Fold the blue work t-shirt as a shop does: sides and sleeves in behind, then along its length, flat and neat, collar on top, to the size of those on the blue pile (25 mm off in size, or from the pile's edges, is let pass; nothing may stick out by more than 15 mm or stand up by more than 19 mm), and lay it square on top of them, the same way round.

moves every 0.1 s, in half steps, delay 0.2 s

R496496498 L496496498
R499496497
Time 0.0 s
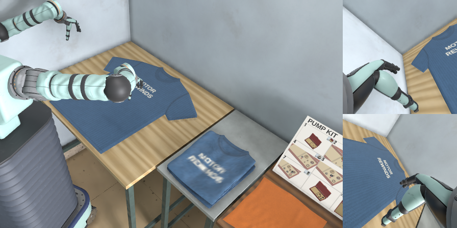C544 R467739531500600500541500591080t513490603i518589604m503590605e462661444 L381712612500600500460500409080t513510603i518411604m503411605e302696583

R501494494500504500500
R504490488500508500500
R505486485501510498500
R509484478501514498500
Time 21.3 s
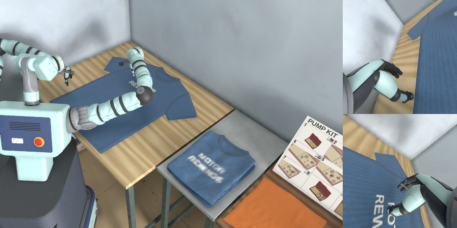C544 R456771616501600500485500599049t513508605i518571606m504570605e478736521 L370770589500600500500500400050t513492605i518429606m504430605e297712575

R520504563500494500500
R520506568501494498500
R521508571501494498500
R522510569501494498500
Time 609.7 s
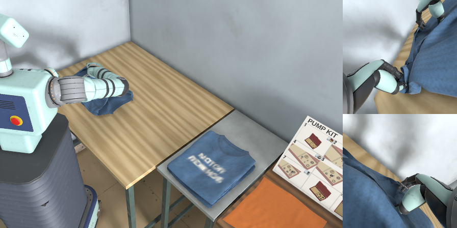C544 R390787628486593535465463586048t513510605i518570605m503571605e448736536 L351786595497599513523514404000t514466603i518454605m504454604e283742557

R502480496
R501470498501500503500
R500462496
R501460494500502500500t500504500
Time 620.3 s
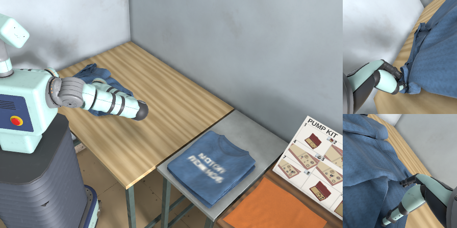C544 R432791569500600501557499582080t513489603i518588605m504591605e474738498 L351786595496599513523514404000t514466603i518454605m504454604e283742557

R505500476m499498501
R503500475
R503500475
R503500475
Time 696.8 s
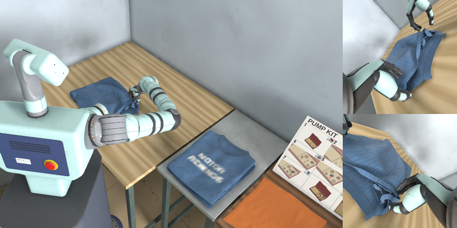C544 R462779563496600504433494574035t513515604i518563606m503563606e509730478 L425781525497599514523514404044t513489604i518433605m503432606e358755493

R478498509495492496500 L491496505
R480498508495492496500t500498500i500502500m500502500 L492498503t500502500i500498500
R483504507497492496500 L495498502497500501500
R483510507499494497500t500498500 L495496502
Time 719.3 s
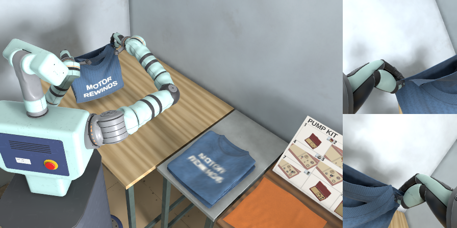C544 R436706580453580537465445576001t511536602i514549604m504551604e506705489 L392708550502574567562552442000t510461602i515452605m503451603e361747500

R491484491498506499500 L484482501498502499500e498494504
R492484489500506500500 L484482501498504499500e498494504
R494488490501506498500 L485484499
R494490490501504498500 L487486498
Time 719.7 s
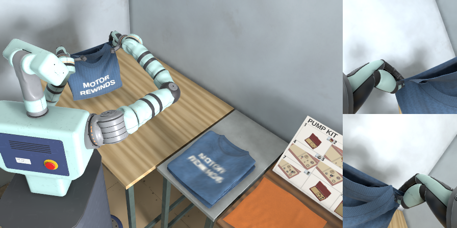C544 R435703578456581539469445578001t511536602i514549604m504551604e506703489 L389704551504574567562551440000t509461602i515452605m503451604e362746501

R495490493500504500500 L489488499500502500500
R495490493m500492497 L489490499
R495492493500502500500 L492490498
R496492494 L494492499
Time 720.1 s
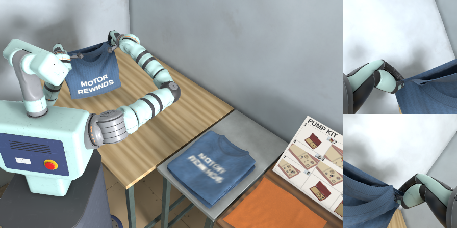C544 R434702577457581541472445579001t511536602i514549604m504551604e507703489 L387702551505574567561551439000t509461602i515452605m503451604e361745501

R497494496500502500500 L495494497
R497494496 L495494497
L496496498501502498500
hold
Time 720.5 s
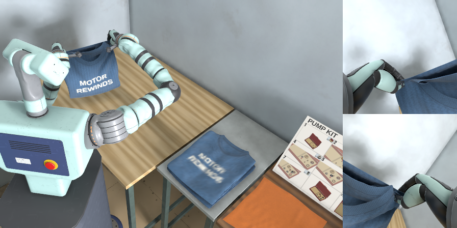C544 R434701577458581541473445579001t511536602i514549604m503550605e507702489 L386701551505574567560551438000t509461602i515452605m503451604e361745502

L497496496500500500500
L497496496
hold
hold
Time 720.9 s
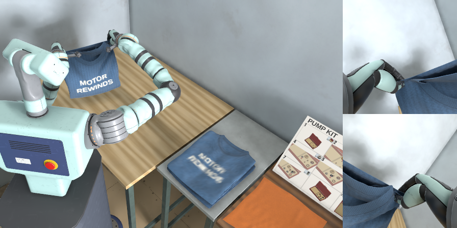C544 R434701576458581541473446579001t511536602i514549604m503550605e507702489 L386701551506574567560550438000t509461602i515452605m503451604e361745502

hold
hold
hold
hold
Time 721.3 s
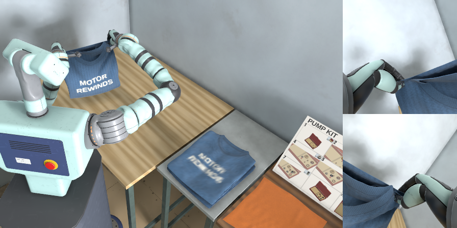C544 R434701576458581541473446579001t511536602i514549604m503550605e507702489 L386701551506574567560550438000t509461602i515452605m503451604e361745502

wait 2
R497496496
R495496496500502500500 L495496497
R495496493 L492496498498502499500
R494494490498504499500 L491496500498506499500
R493492488498506499500 L489494499500508500500
R491492487498506499500 L486492497500506500500
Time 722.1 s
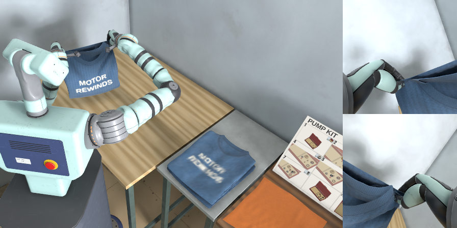C544 R433701576459581541475446580001t511536602i514549604m503550605e507702489 L385701552508575566559550436000t509461602i515452605m503451604e361745502

R488492483498508499500 L485492499498508499500
R489492481498508499500 L485494499498510499500
R487492480498508499500 L482492500498512499500
R486492478498510499500 L481492502498512499500
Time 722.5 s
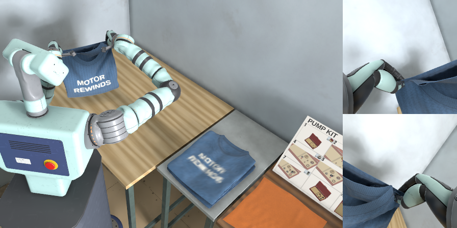C544 R431700573461582542479447582001t510536602i514549604m503550605e507701490 L383700552512575564555549432000t509461602i515452605m503451604e358745503

R486492478496512498500 L480492499498512499500
R487492476496512498500 L480492499498514499500
R484492474498512499500 L480492499496514498500e479500507
R485494472498514499500 L480494499496514498500e481500506
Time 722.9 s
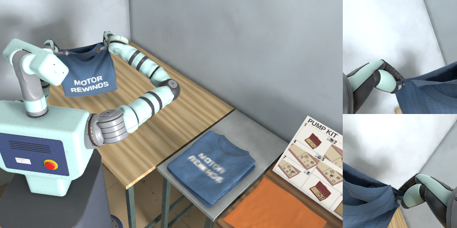C544 R429699568466583544486449585001t510536602i514549604m503550605e506700490 L379699552520576561548547426000t509461602i515452605m503451603e355745503

R485494472496514498500e492484507 L480494499498516499500e482502505
R485494472496514498500 L480494499497516501500e483502503
R486494471496514498500 L480496499497516501500
R486496471496514498500 L481496497498516499500
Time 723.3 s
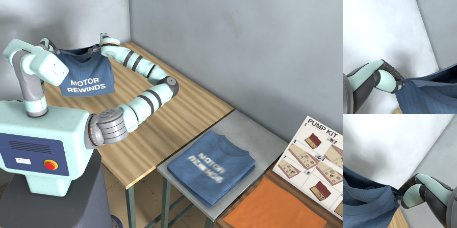C544 R427698563470584545494451587001t510536602i514549604m503550605e505698491 L376698553526578557540545420000t509461602i515452605m503451603e353745504

R487496471498514499500 L484496497498516499500e482502505
R487496471498514499500 L484496497498516499500e477498506
R487498471496514498500 L486496497498514499500e473498505
R487496471496512498500 L486496497497514501500e471496504
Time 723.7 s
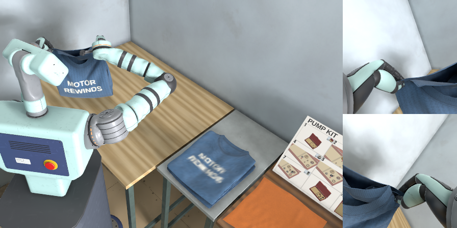C544 R424698557476585547503452588001t510536602i514549604m503550605e502695493 L372698552533579552529544415000t510461602i515452605m503451604e350746504

R488496474497512501500 L487496496497514501500e471496506
R490498475497512501500 L489496495498512499500t506481490m500506498e469498505
R489496477498510499500 L490496497498510499500e469498505
R490496479498508499500 L490496497498510499500e471498504
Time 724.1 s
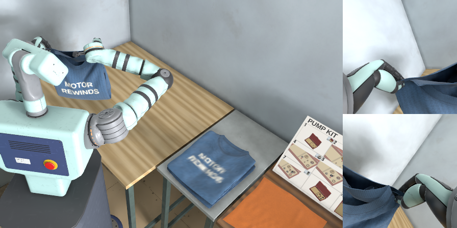C544 R422698551481586547513455588001t510536602i514549604m503550605e498691496 L369698552539580546519542411000t510461602i514452605m503451604e343745506

R494496481498508499500 L491496496498510499500m501506498e479500503
R495496482498508499500 L494496495500508500500
R495496484500506500500 L497496496500506500500
R495496487500504500500 L497496496500506500500
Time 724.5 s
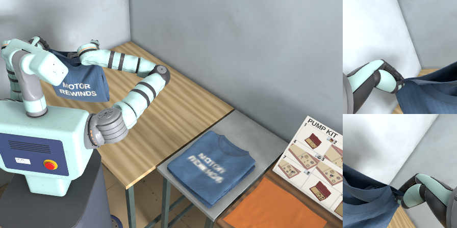C544 R420698548484587547518455588001t510536602i514549604m503550605e495688498 L368698552543580543513541410000t509461602i514452605m503451604e338745506

L497496496
R498498495498502499500
hold
hold
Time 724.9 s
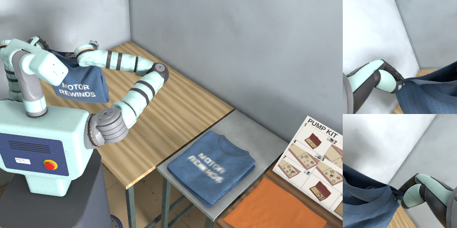C544 R419698546485587547520456587001t510536602i514549604m503550605e494687498 L367698552544580541510541409000t509461602i514452605m503451604e337745506

hold
hold
R502496496
R504496497 L501494494
hold
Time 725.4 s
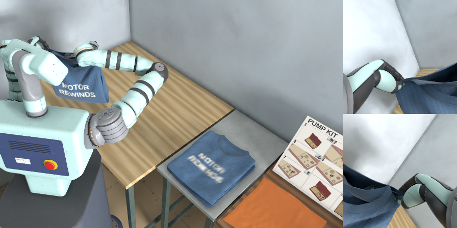C544 R419698546486587547520456588001t510536602i514549604m503550605e494686498 L367698552544580541511541409000t509461602i514452605m503451604e337745506

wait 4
R500496496
hold
B497500499
B487499497
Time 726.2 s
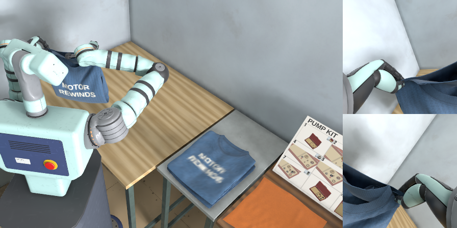C544 R420698546486587547520456588001t510536602i514549604m503550605e494686498 L368698552544580541511541409000t509461602i514452605m503451604e337745506

L499494493500502500500 B472498493
B459498489
L501486476 B450497487
B446497486
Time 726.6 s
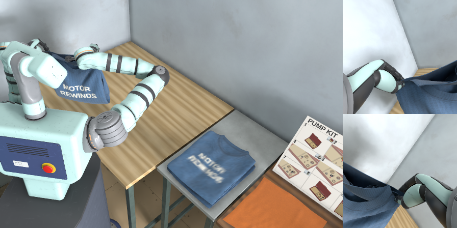C544 R421699539486587546521457588001t510536602i514549604m503550605e495686491 L369699546545580539508540409000t510461602i514452605m503451604e338745501

B447497487
B453497488
B463498490
B476499494
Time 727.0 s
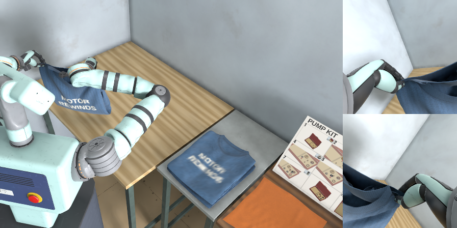C544 R424698511488587548525456586001t510536602i514549604m503550605e496686464 L372697519546580539505541409000t510461602i514452605m503451604e339745480

R498500508500500500500 B490498497
B497493492
R503502508 B498483480
R511498496 B496472468
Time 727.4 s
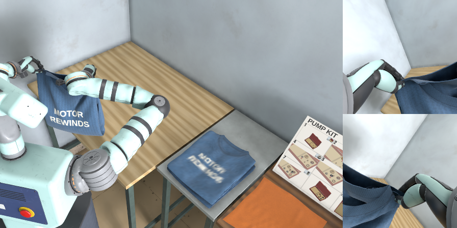C544 R425698502490587548527455586001t510536602i514549604m503550605e496687450 L374698512547580537503541409000t510461602i514452605m503451604e340745470

B493463456
B490454446
B488447438
B487442432
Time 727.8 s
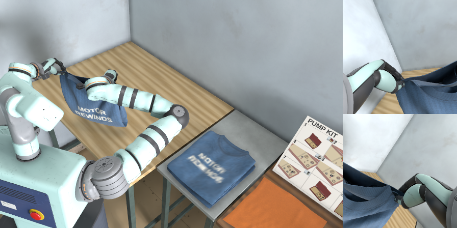C544 R452699494495587549536456582001t510536602i514549604m503550605e513687435 L402698509551580531492541409000t510461602i514452605m503451604e360744470

B487439428
B486439427
B486440428
B487443432
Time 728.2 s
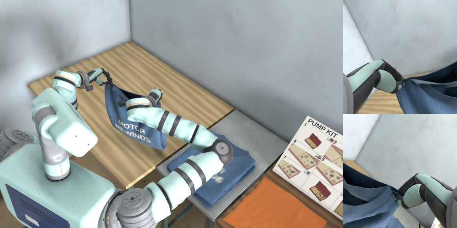C544 R498698466505587549553456573001t510536602i514549604m503550605e544686398 L452698492557580520473541413000t510462602i514452605m503451604e401745463

B488447438
B490455447
B493463457
B495473469
